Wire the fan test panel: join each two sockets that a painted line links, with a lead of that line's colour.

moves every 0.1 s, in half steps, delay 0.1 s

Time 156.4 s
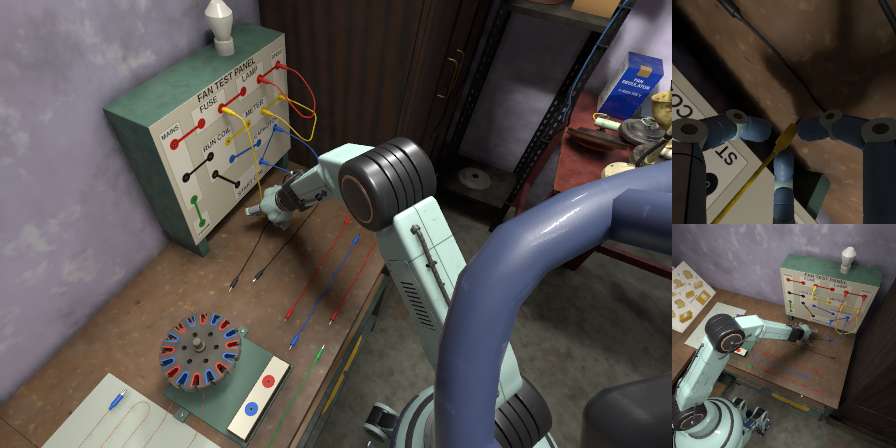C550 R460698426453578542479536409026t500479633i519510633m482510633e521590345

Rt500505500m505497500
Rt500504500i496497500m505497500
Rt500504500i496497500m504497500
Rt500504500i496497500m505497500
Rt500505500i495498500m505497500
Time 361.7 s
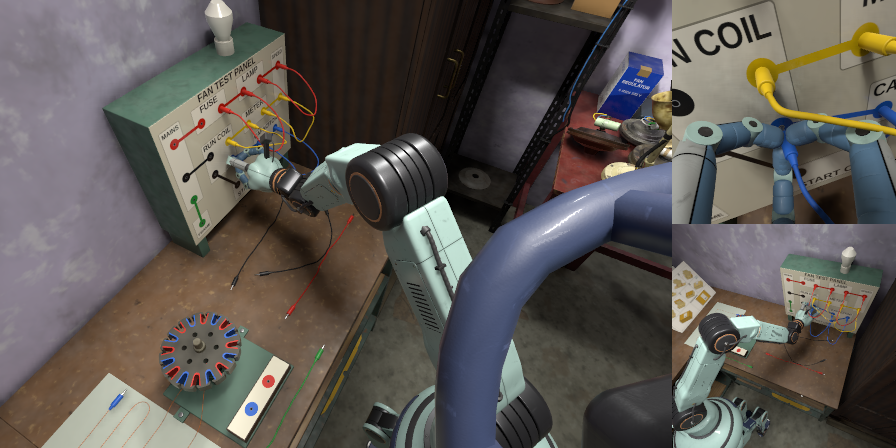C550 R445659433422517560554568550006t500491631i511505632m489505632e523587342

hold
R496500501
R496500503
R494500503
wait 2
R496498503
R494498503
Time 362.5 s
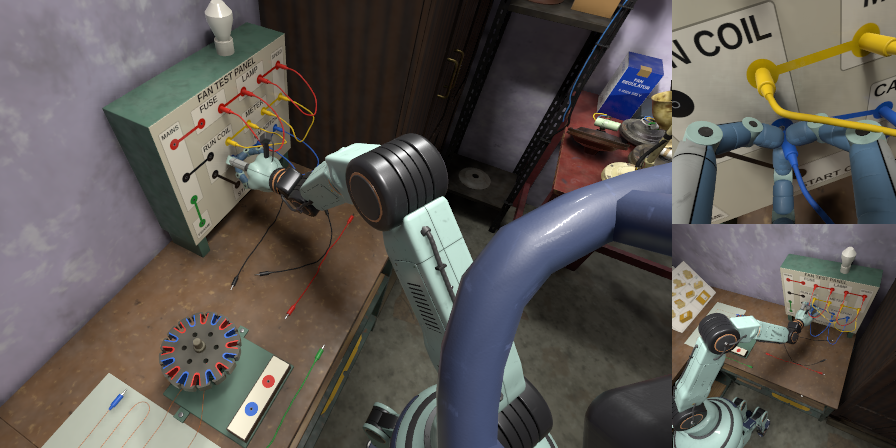C550 R445659433422518560554568549006t500491631i511505632m489505632e523587342

hold
R492500503
hold
hold
hold
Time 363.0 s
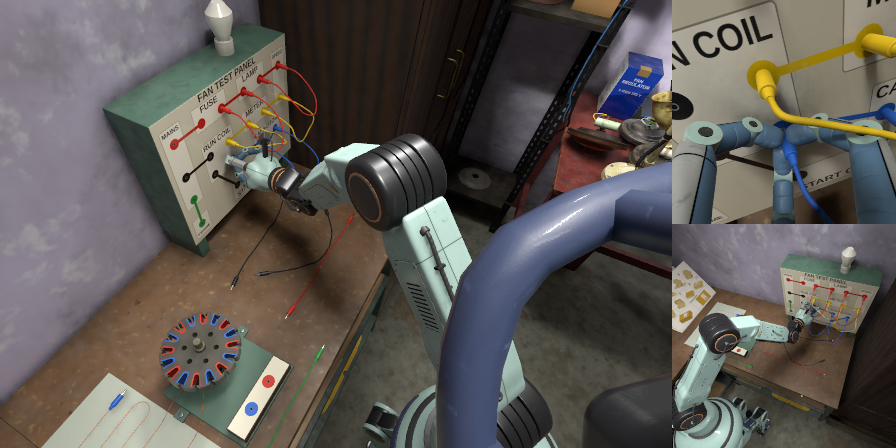C550 R444659433422518560554568549006t500491631i511505632m489505632e523587342

hold
R496500503
R494500503
hold
R492500503
hold
R492500503
hold
hold
R494498503
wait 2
R496500503
R496500501
hold
R498498498
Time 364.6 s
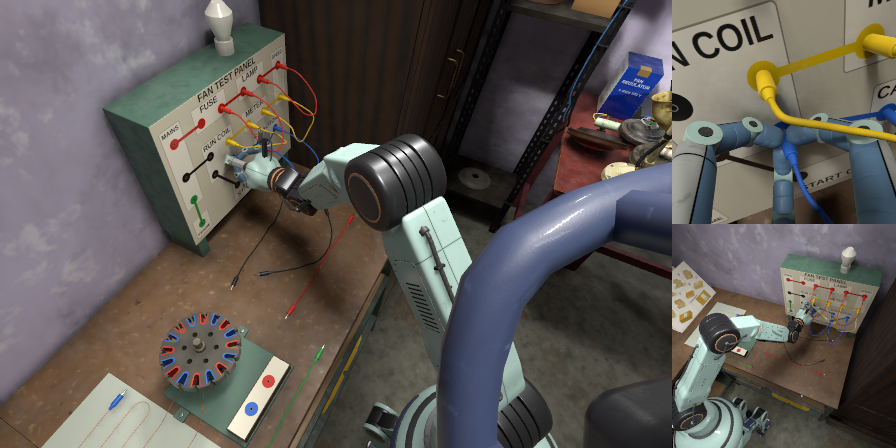C550 R444659434422518561554568549006t500491631i511505632m489505632e523587342

R500496500
R500498500
R502498500
hold
R498498502
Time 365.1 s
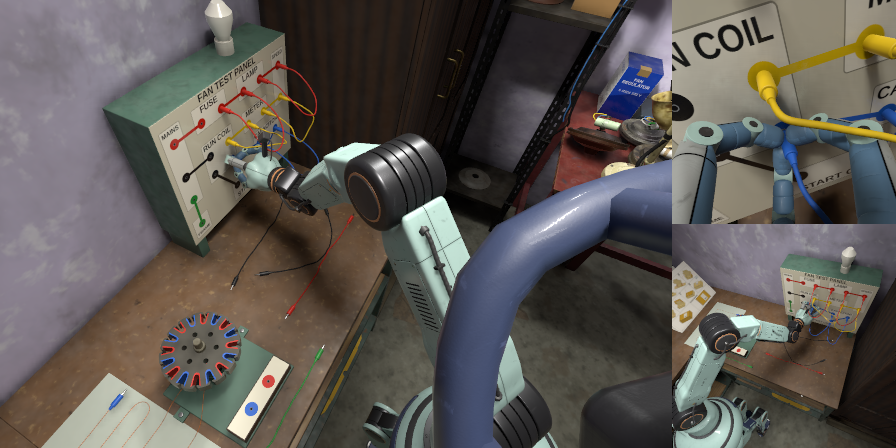C550 R444659434422518560554568550006t500491632i511505632m489505632e523587342

R496500503
hold
R497498505
hold
R499502504
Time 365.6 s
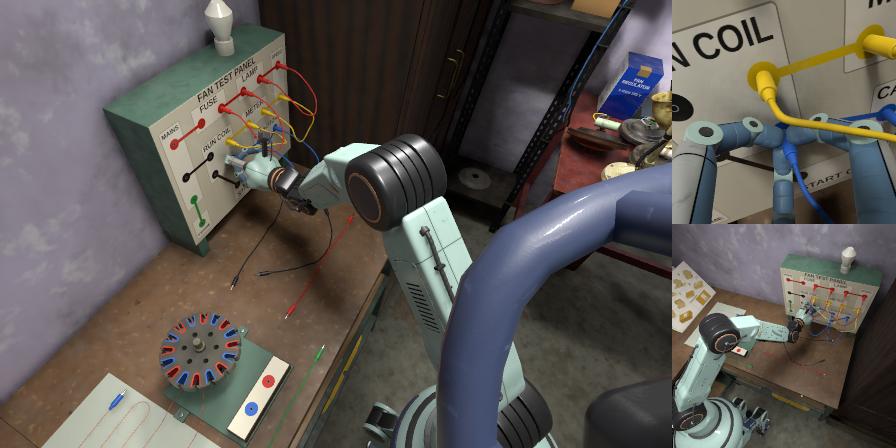C550 R444659434422518560554568549006t500491632i511505632m489505632e523587342

R501500504
R498500502
R496500503
R495500505
hold
R494502503
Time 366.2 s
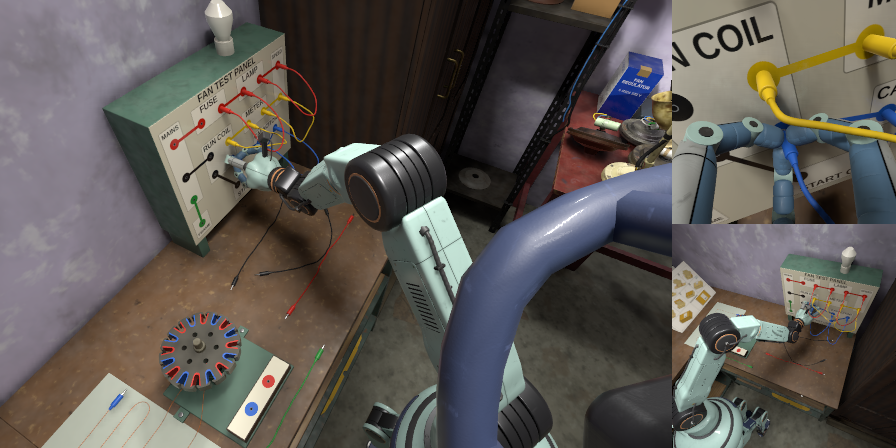C550 R444659434422518560554568550006t500491632i511505632m489505632e523587342

R496504503
hold
R498504502
R500504498
R498506498
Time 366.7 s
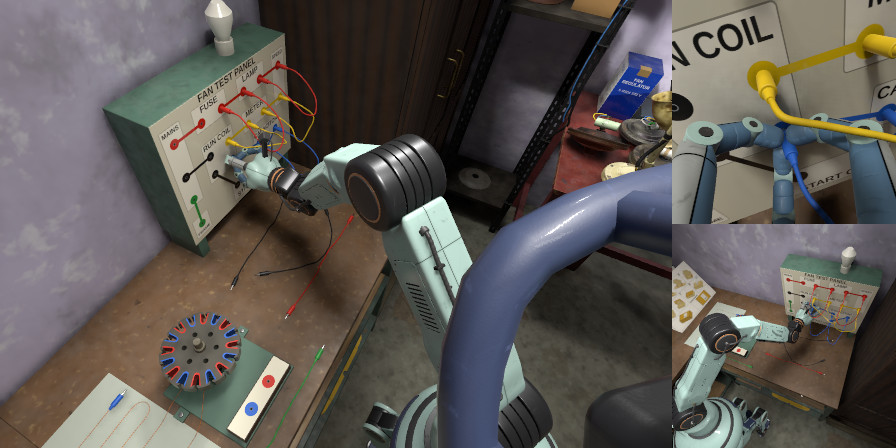C550 R444659434422517560554568550006t500491632i511505632m489505632e523587342

R498504498
R499502496
R500502498500500500500
R498502500
R494502503t500522480i470484466m530484466
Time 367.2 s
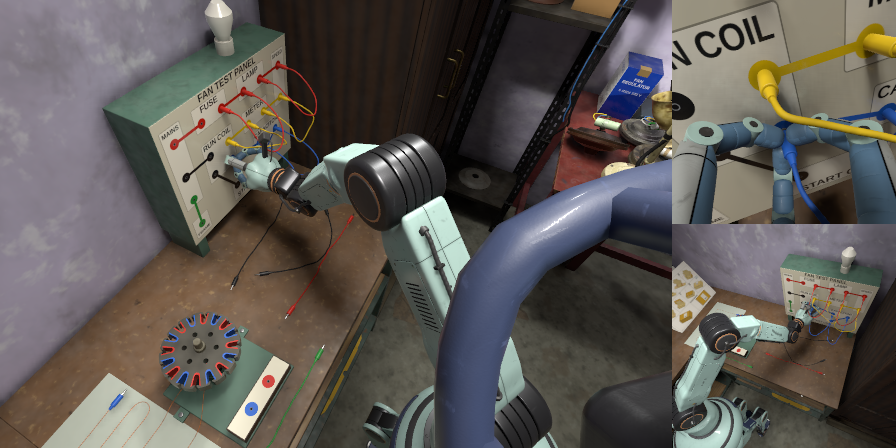C550 R444659433422517561554568550005t500491631i511505632m489505632e523587342

hold
R494500503
hold
R496500503
R498498502
hold
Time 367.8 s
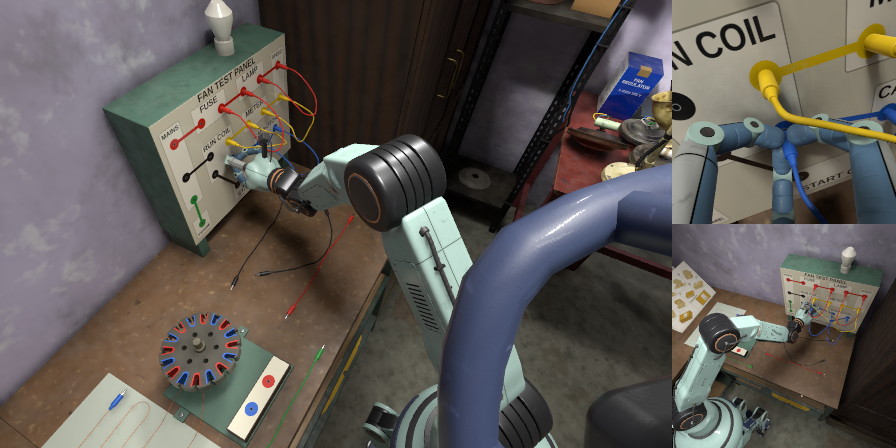C550 R444659433422517561554568550005t500492631i510506633m489505633e523587342

R503496504
R501496504
R503496506
hold
R502498502
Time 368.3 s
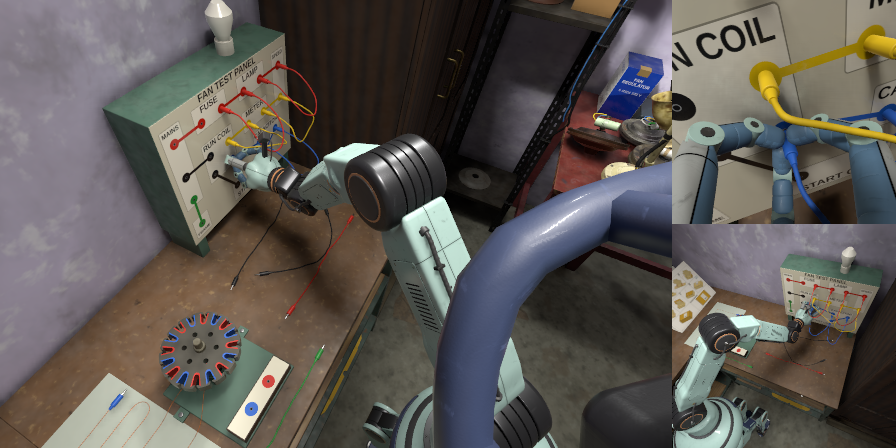C550 R444659433422518560554568550005t500492632i510505633m489505633e523587342

R498500502
hold
R497500505
R495500505
R495498507
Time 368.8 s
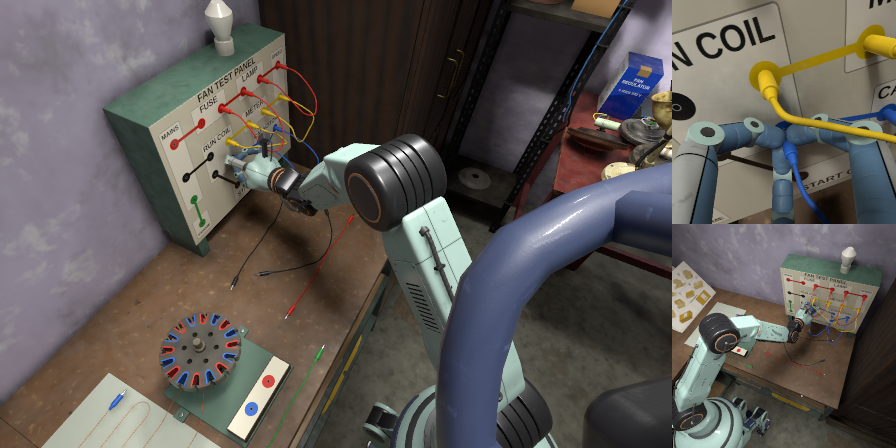C550 R444659433422517560554568550005t500492631i510506633m489505633e523587342

hold
R495500505
R494500503
hold
R497498505
R499500506
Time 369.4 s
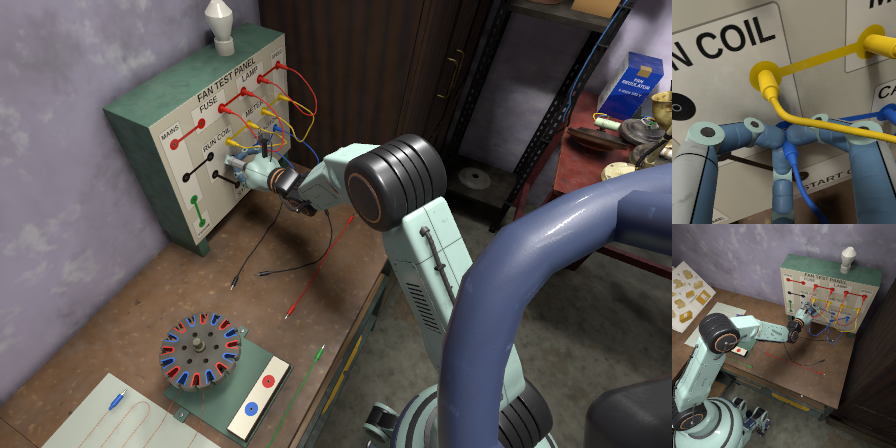C550 R444659433422517561554568550005t500492631i510506633m489505633e523587342

R501500508
R502500510
R503502508
R501502504
R498502502
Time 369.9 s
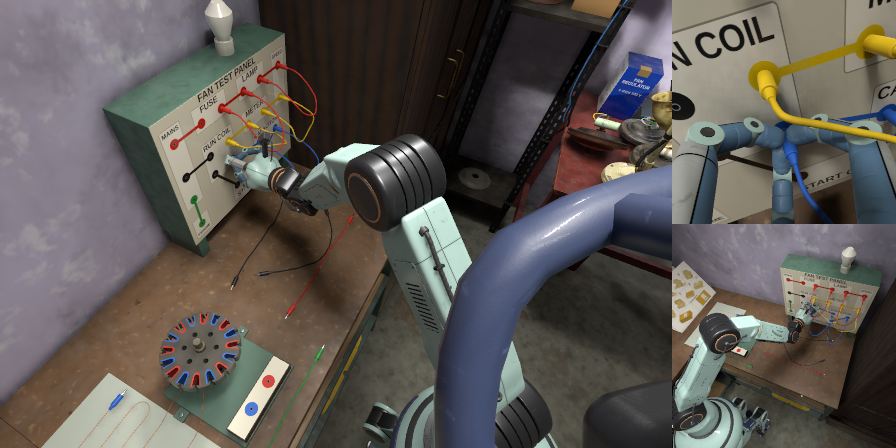C550 R444659433422517560554568550005t500492631i510505633m489505633e523587342

hold
R497502505
hold
R497502507
R499502508
R501506506
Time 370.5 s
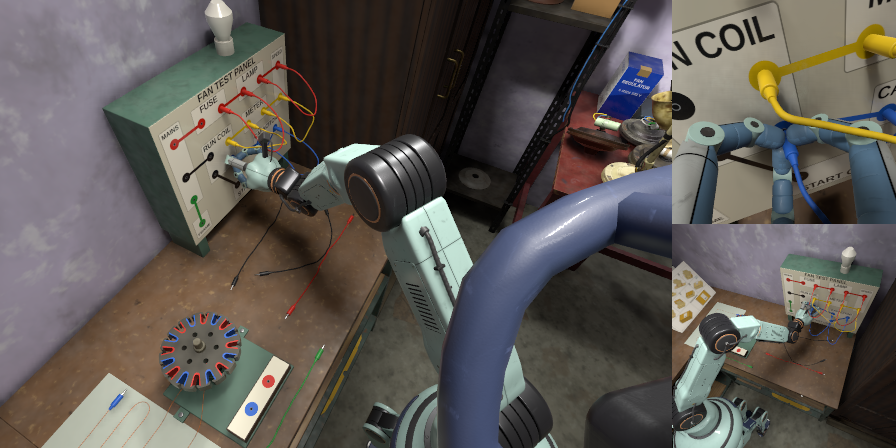C550 R444659433422517560554568550005t500492631i510506633m489505633e523587343

R498504502
R496504503
hold
R494502503
hold
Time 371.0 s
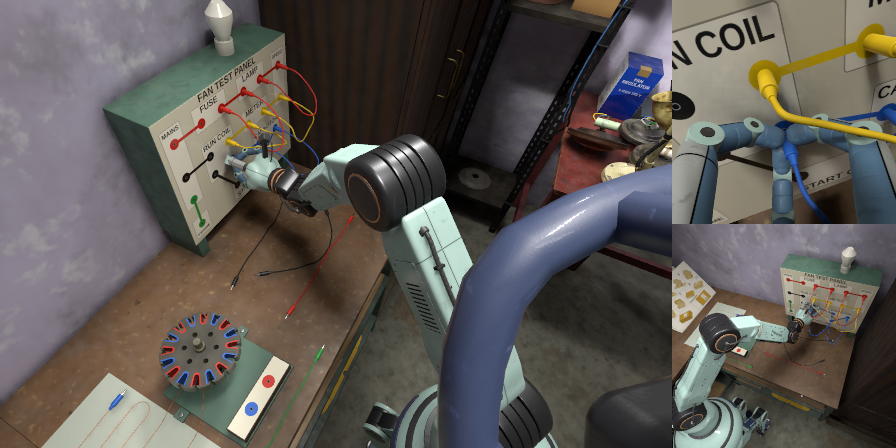C550 R444659433422517561554568550005t500492631i510506633m489505633e523587342

R497504505
R498506502
R499508504
R499510504
R500506500
R498504500
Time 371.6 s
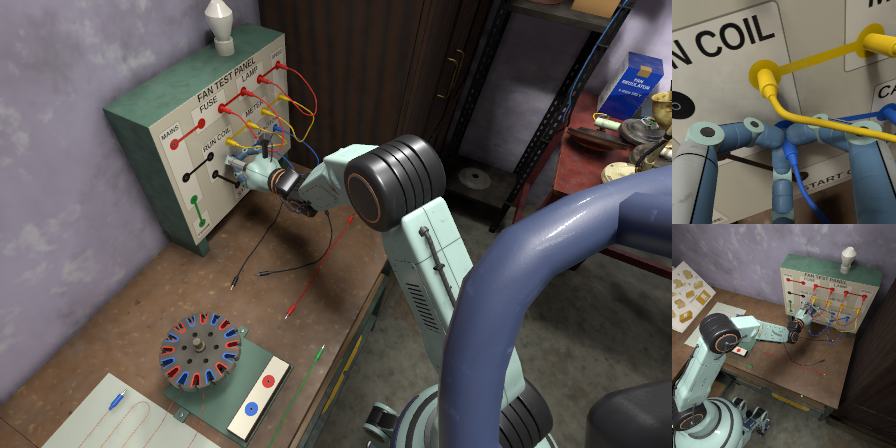C550 R444659433422516561553568550005t500492631i510505633m489504633e523587343

R496502501
R494502501
R494502503
R492502503
R494504501
R496506499
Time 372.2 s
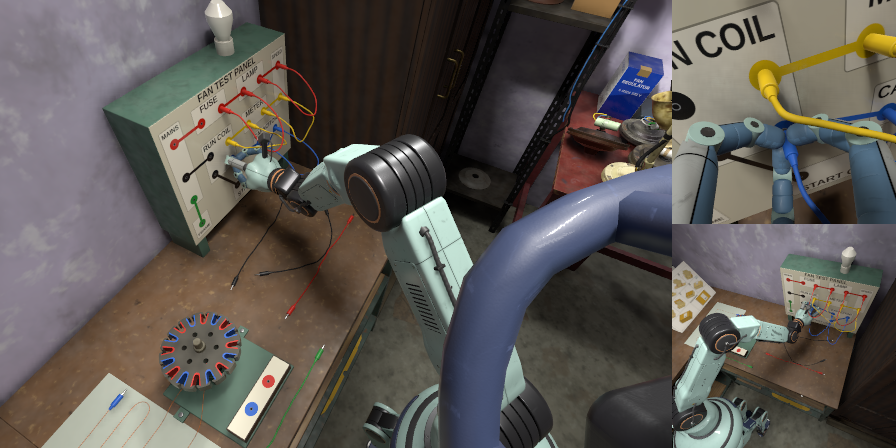C550 R444659433422517561554568550005t500492631i510506633m489505633e523587342

R496506501
R498506498
R497506496
R495504497
R496502499
R494500501
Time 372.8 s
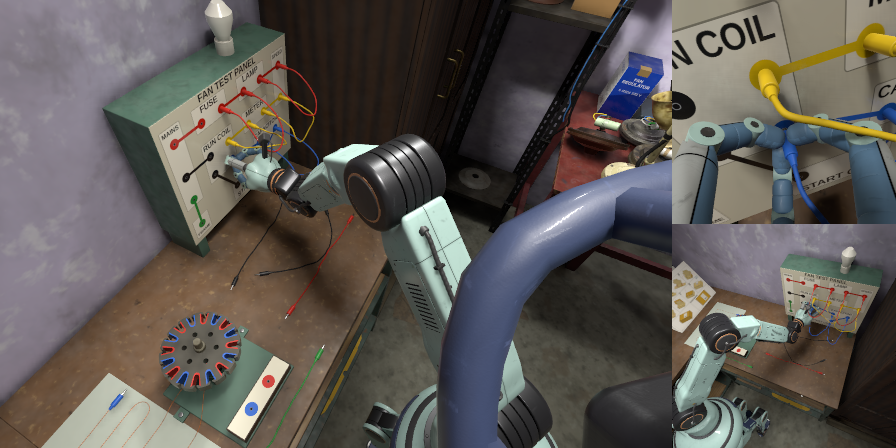C550 R444659433422517561554568550005t500492632i510506633m489505633e523587342

hold
hold
R494502499
R495500497
hold
R495500497
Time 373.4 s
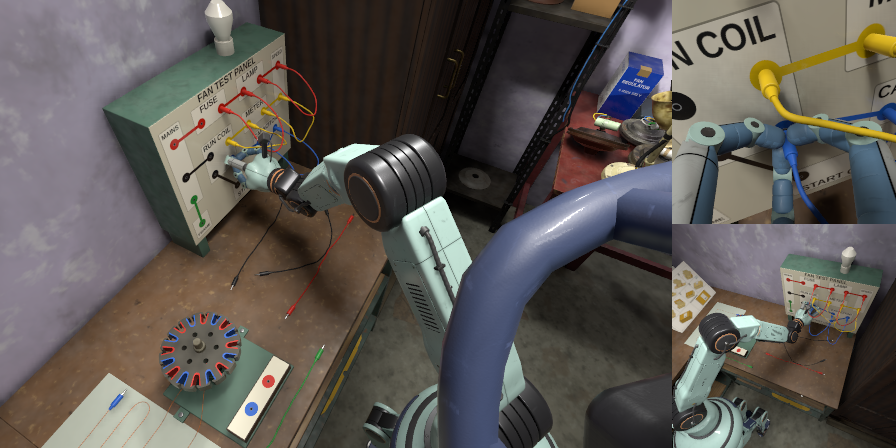C550 R444659433422517561554568549005t500492632i510506633m489505633e523587342

R497498496
R498498498
R496500501
hold
R494500501
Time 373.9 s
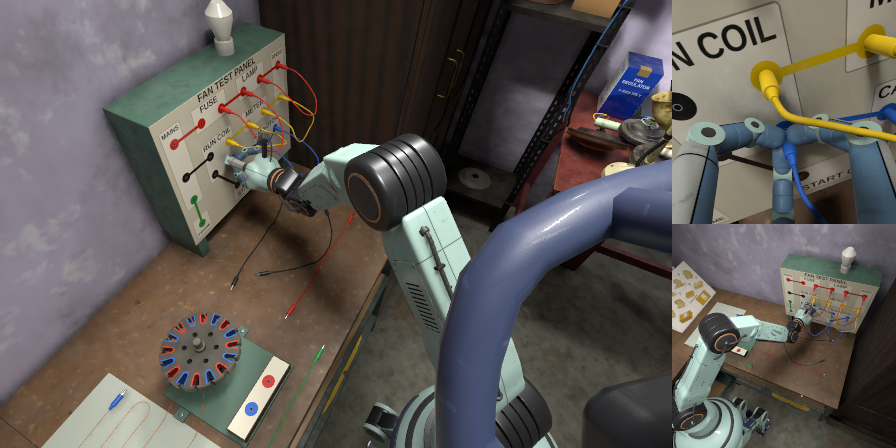C550 R444659433422517561554568549005t500492632i510506633m489505633e523587342

hold
R496496501
hold
R498496500
R500494502
R500496502
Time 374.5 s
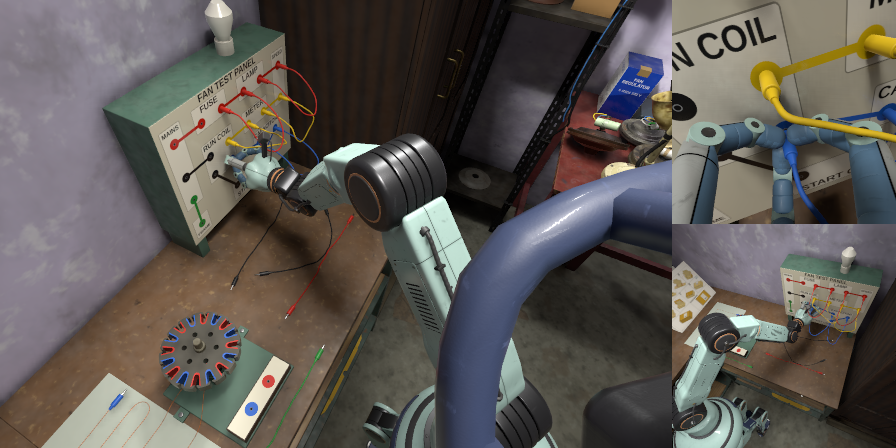C550 R444658433422518561554568549005t500492632i510506633m489505633e523586342

R498498502
hold
R496500503
R494500503
hold
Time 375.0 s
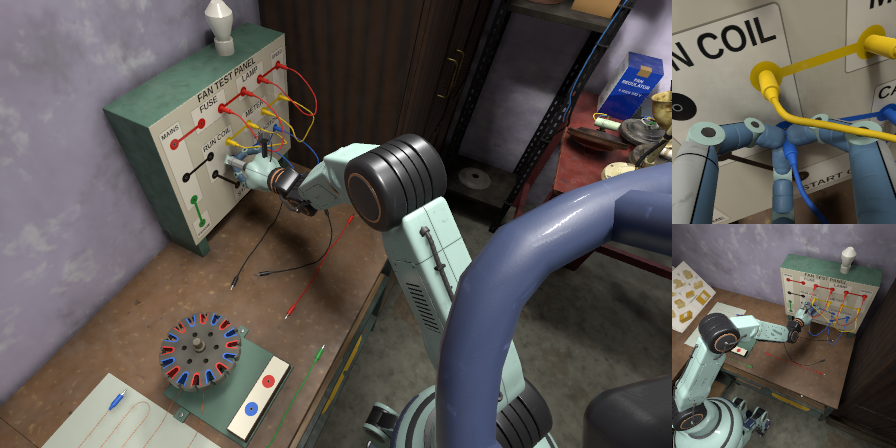C550 R444659433422517561554568550005t500492632i510506633m489505633e523587342

R499496504
R501496506
hold
R496500503
hold
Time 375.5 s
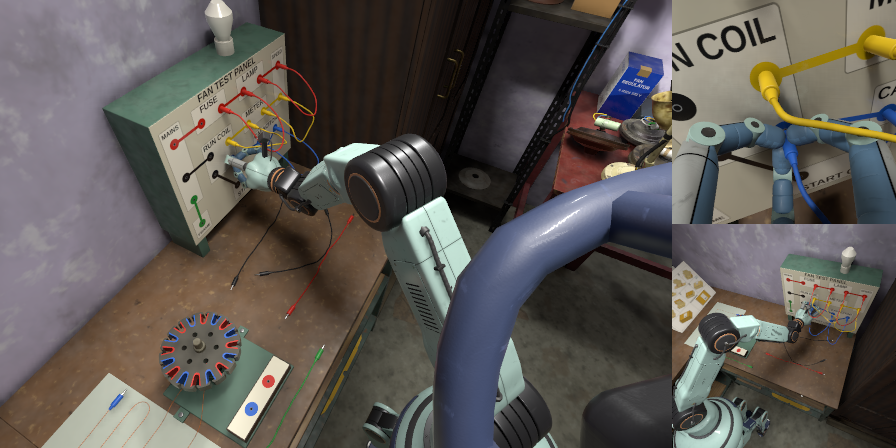C550 R444659433422517560554568550005t500492632i510506633m489505633e523587342

R494500503
hold
R493500505
R497500507
R499498508
R501498508
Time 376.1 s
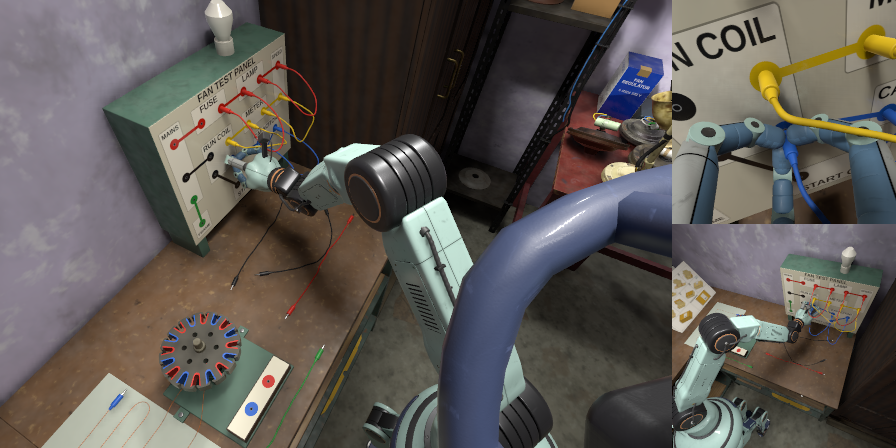C550 R444659433422517560554568550005t500492632i510506633m489505633e523587342

R504498510
R503500506
R499500504i470483464
R496500503
hold
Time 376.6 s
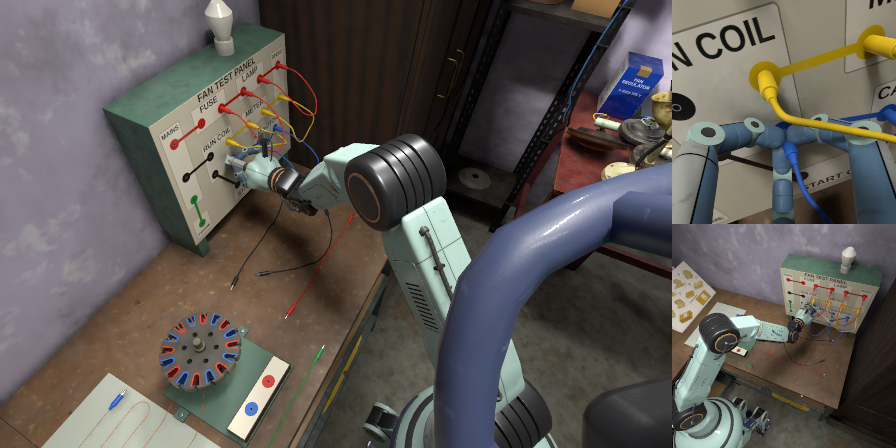C550 R444659433422517560554568550005t500492632i510506633m489505633e523587342

R497500505
R497502507
R501502506
R499502504
hold
R496500503
hold
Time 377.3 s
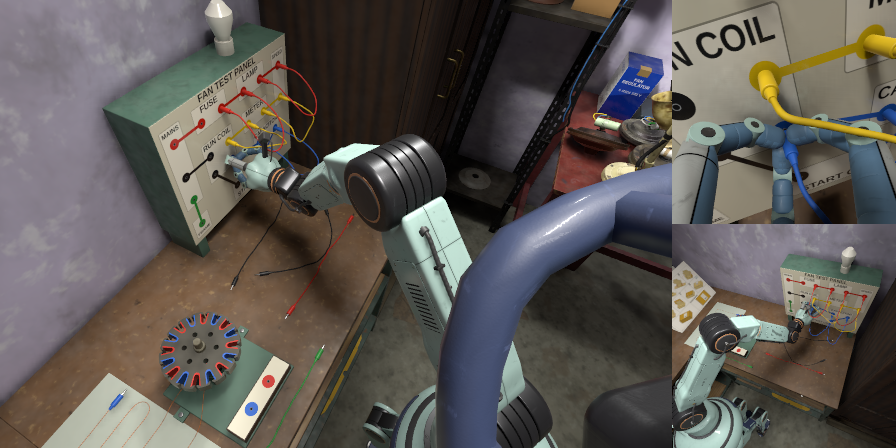C550 R444659433422517560554568550005t500492632i510506633m489505633e523587342

hold
R495502505
R493502505
R491502508
R489502508
R489502508
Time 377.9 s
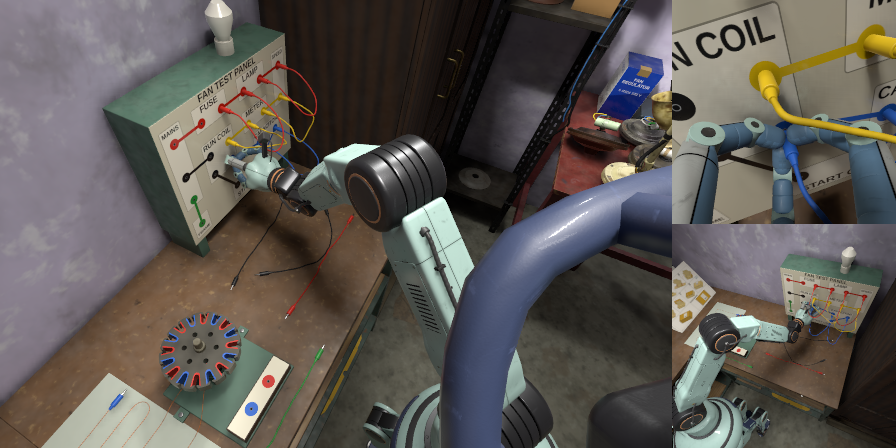C550 R444659433422517561554568550005t500492631i510506633m489505633e523587342

hold
hold
hold
hold
R498502502
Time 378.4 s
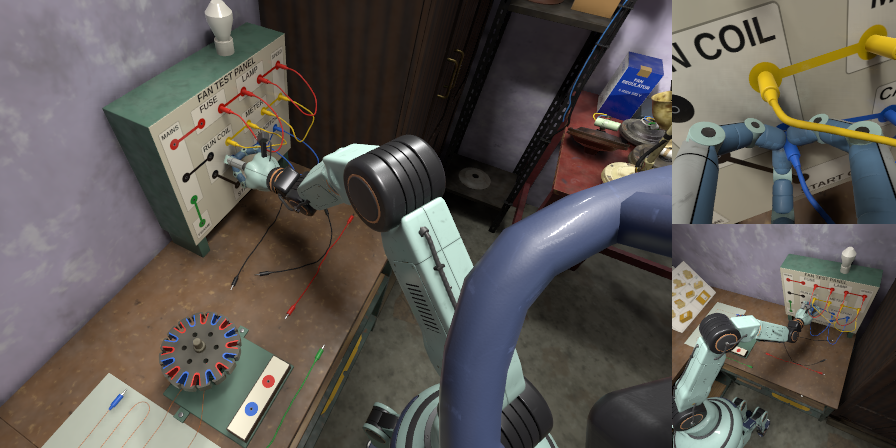C550 R444659434422517561554568550005t500493631i510506633m489505634e523587342

hold
hold
hold
R500500500
hold
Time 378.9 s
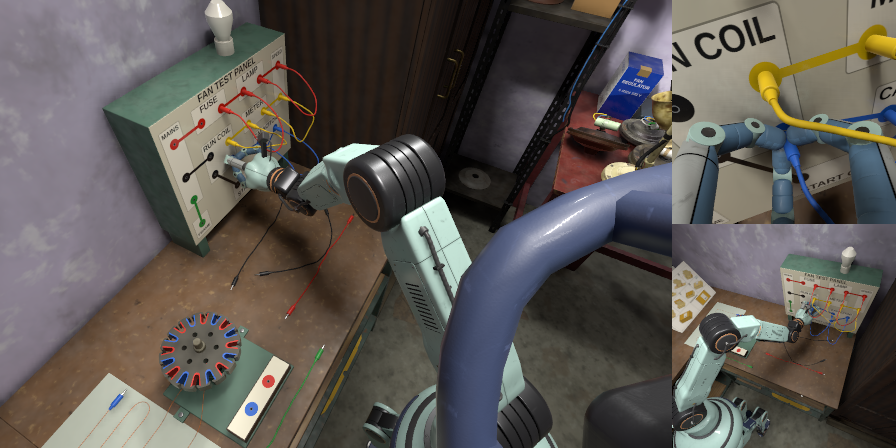C550 R444659434422517561554568550005t500493631i510506633m489505634e523587342

Rt500521481m531484463
hold
hold
R496500503t500518484i472484469m529485468
R491502506t500508493i483490485m518492484
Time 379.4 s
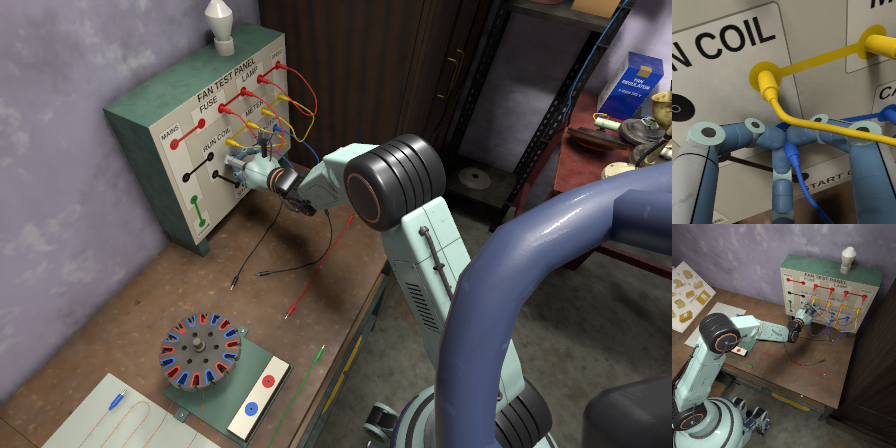C550 R444659433422517561554568550005t500493631i510506633m488505634e523587342

Rt500496500i498499496m504500496
R491500506t500492502i503502499m499503499
Rt500491503m498504499
R494500503i503503501
Ri502502501m499503500
